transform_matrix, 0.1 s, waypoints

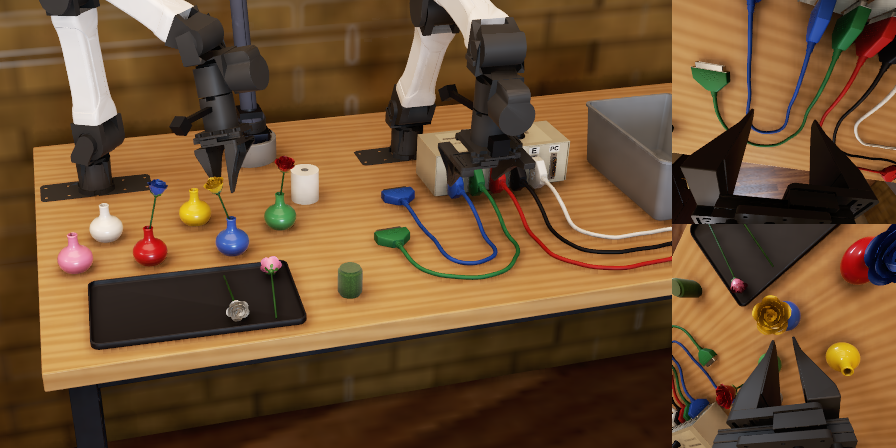R 323 -104 903, 34 10 -94, -41 -88 -24, 22. L 398 296 907, -6 0 -100, -2 100 0, 75. Camera 1828 -329 1647, -85 23 -47, 26 96 0
right matrix: 0.849 -0.408 0.337 0.323 -0.462 -0.882 0.096 -0.104 0.258 -0.237 -0.937 0.903; gripper: 0.022
left matrix: -0.998 -0.018 -0.065 0.398 -0.018 1.000 0.001 0.296 0.065 0.002 -0.998 0.907; gripper: 0.075

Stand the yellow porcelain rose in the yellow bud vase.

right matrix: 0.845 -0.412 0.341 0.342 -0.468 -0.878 0.099 -0.105 0.259 -0.243 -0.935 0.885; gripper: 0.023
